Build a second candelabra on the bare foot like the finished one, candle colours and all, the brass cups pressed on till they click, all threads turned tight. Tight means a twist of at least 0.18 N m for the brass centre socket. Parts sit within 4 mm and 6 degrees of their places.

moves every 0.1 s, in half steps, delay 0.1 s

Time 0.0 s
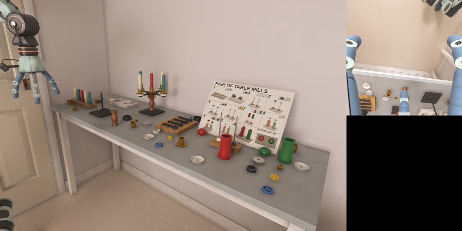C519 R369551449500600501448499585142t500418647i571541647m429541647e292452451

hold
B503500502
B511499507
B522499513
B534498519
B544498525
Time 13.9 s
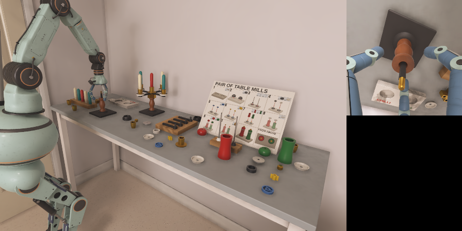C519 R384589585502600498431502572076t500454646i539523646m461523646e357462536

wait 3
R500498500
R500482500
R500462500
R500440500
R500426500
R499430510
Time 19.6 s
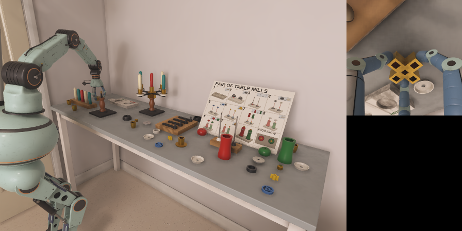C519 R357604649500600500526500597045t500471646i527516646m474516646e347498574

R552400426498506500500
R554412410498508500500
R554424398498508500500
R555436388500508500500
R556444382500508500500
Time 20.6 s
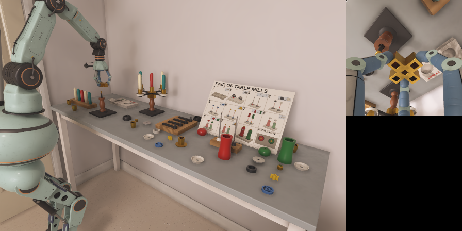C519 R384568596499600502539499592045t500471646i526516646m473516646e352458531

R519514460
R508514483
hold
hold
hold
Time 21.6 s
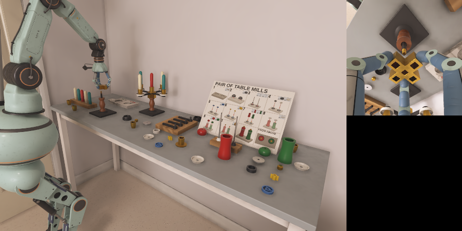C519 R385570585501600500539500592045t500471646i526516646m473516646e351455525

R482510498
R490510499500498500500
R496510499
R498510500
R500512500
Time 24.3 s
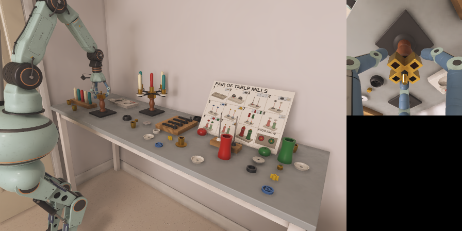C519 R382585585501600500538499593066t500459647i535521647m465521647e354459532

hold
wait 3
R500488500
R500470500
R500450498
R500434498
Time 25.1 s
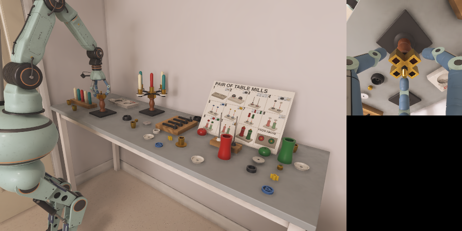C519 R382580585501600500538499593067t500459647i536521647m464521647e353458530

R510434485500502500500
R527444461
R547468434500506500500
R562494411500510502500
R570524402498512502500
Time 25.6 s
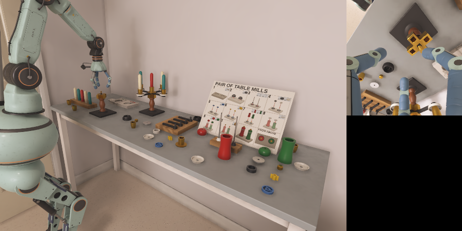C519 R389567574501600501541499591067t500459647i536521647m464521647e349452519

R571548403498512500500
R569560408498514500500
R564560414498514500500
R552550428498510500500
R537538450
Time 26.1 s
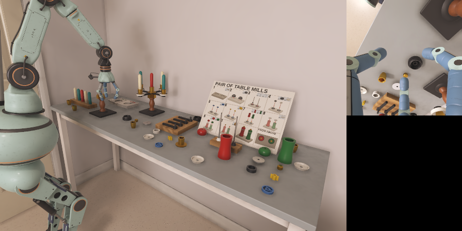C519 R407580550499600501551500586067t500459647i536521647m464521647e357454517

R522524471
hold
R500502498
hold
hold
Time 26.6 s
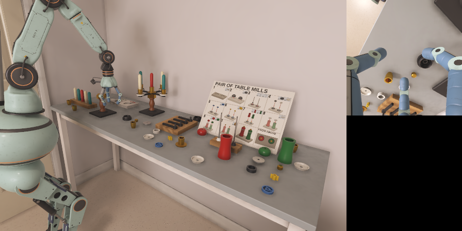C519 R411584544500600500552500585067t500459647i536521647m464521647e362456517

Rt500498501i502501501m499501501
Rt500488503i510505503m490505503
Rt500475503i523513503m478513503
Rt500469500i530517500m470517500
Rt500474497i525514497m475515497
Rt500483496
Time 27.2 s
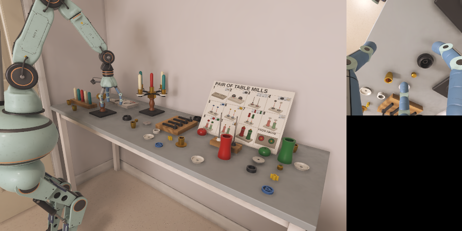C519 R411584544500600500552500585114t500435650i557533650m444533650e362456517

hold
Rm498501499
Rt500499500
Ri501501500
B501496500
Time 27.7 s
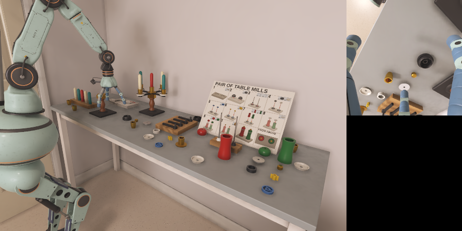C519 R411584544500600500552500585142t500418646i570540647m429541647e362456517

B503491500
B505485500
B506480500
B507475501
B509472501
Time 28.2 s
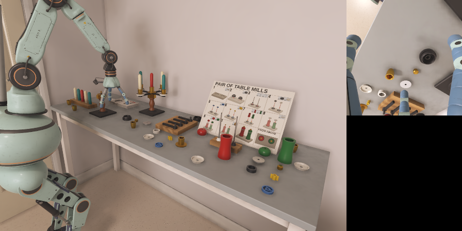C519 R416584542500600500552500585142t500418647i571541647m429541647e367456515

B510469500
B511466500
B511464501
B511464501
B511464500
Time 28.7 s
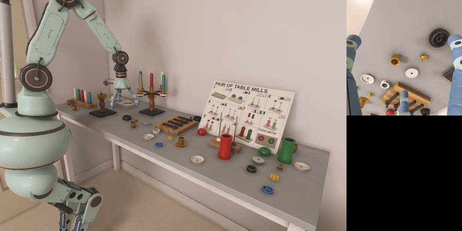C519 R433584536500600500552500586142t500418647i571541647m429541647e384456508

B511465500
B511467501
B510470501
B508473500
B507478500
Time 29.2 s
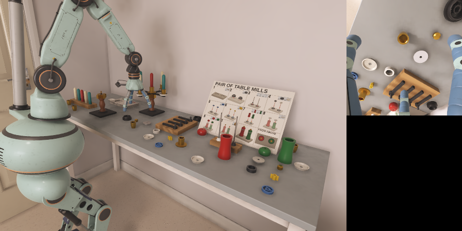C519 R451584529500600500552500586142t500418647i571541647m429541647e402456501

B505483500
B504488500
B502493500
hold
hold
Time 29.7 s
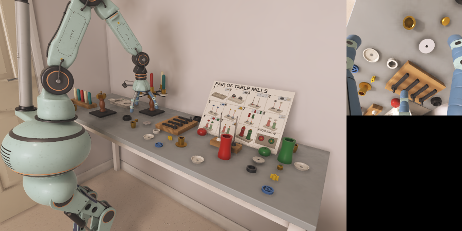C519 R460584525500600500552500586142t500418647i571541647m429541647e410456498

hold
hold
hold
R502502500t500504500i496497500m504498500
R504502501t500512500i489494500m510494500
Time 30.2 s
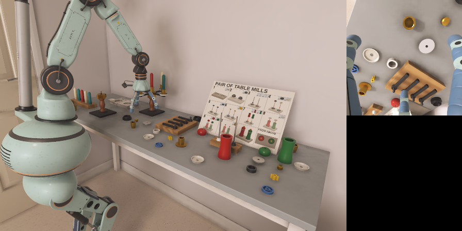C519 R459584525500600500552500586142t500418647i571541647m429541647e410456498

R508502499t500512500m510494500
R510504497t500510499i491495499m509494499
R512506498t500506500i491495500m509495500
R516506500t500505500i491495500m510494500
R518506498500502500500t500505500i490494500m510494500
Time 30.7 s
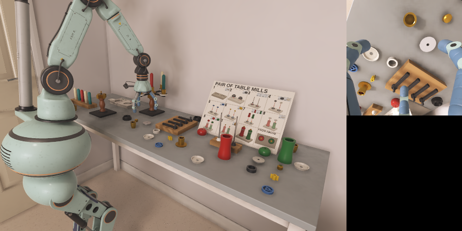C519 R461585525500600500552500586116t500433646i557533647m443533647e412457498

R518508498t500506500i491494500m510494500
R522510499500502500500t500507500i491494500m510494500
R525510497500504500500t500508500i490494500m510494499
R527512496t500509500i490494497m510494495
R531512498500504498500t500509500i490494492m510494491
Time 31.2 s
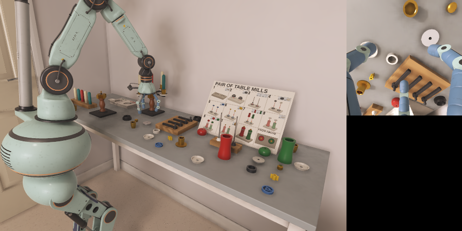C519 R467587524499600500554500584087t500443647i543525647m458524647e417459500

R531512498t500509500i490494488m512494487
R533512496500504500500t500511495i490494489m510494491
R533514496500504500500t500512492i490495493m509495495
R535514497500504500500t500512489i490495497m509495498
R535514497500504500500t500513490i494497499m505497499
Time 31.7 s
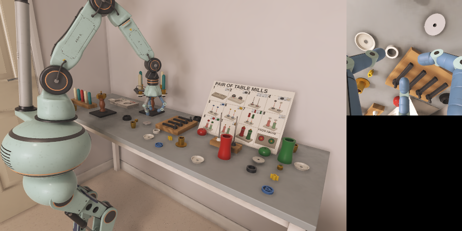C519 R476591524500600500556500583051t500460642i527515634m475514633e423463501

R535514497500504498500i495497500m504498500
R533514496500504498500t500507497m502499500
R533514496500504500500t500505500i498499500
R533514496t500504500
R531514498500502500500t500504500
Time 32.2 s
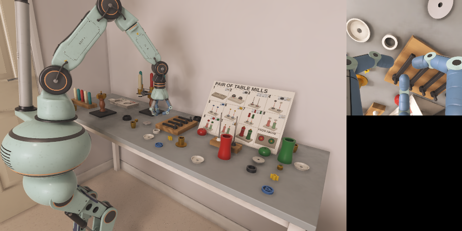C519 R485594523500600500559500580031t500474633i519511633m481511633e431468502

R529512498500504498500
R525510497t500502500
R523508497500502500500
R520508499500502500500
R518508498
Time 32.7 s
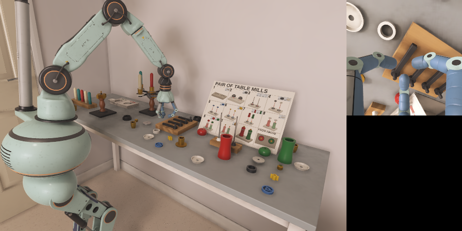C519 R492597522500600500561500579028t500478633i519511633m481511633e436472502

R516506498
R514506498500502500500
R510504499
R508504501
R506502501
